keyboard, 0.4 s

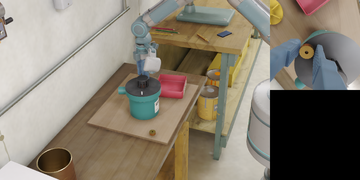R -7 846 1383, 1 100 0, 40 0 -91, 30. Base. Camera 1017, -4 55 83, 100 6 0

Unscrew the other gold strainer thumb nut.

> a12 w1 i1 e48
